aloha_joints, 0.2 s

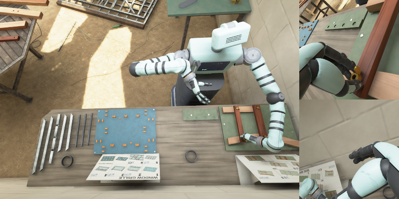R joints 75 90 -16 138 -114 66 -70, 375 -117 1336, 23 91 -34, 97 -25 -1, 81, tips 13 -10 103, 18 89 104, 3 90 105. L joints 75 42 -58 48 151 -116 -62, 557 211 935, 0 2 -100, 50 87 2, 8, tips 12 -27 104, 21 -48 106, 5 -48 105. Torso joints 263. Base. Camera 707 -389 2136, -36 -4 -93, 1 100 -5
[1.301, 0.732, -1.018, 0.846, 2.632, -2.021, -1.073, 0.10, 0.012, -0.027, 0.104, 0.021, -0.048, 0.106, 0.005, -0.048, 0.105, 1.304, 1.570, -0.283, 2.412, -1.993, 1.147, -1.228, 1.00, 0.013, -0.010, 0.103, 0.018, 0.089, 0.104, 0.003, 0.090, 0.105, 0.263, 0.000, 0.000, 0.000]

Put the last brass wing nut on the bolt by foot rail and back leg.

[1.348, 0.682, -1.039, 0.806, 2.618, -2.152, -1.161, 0.11, 0.012, -0.026, 0.104, 0.021, -0.049, 0.106, 0.005, -0.049, 0.105, 1.305, 1.570, -0.284, 2.412, -1.993, 1.147, -1.227, 1.00, 0.013, -0.010, 0.103, 0.018, 0.089, 0.104, 0.003, 0.090, 0.105, 0.263, 0.000, 0.000, 0.000]
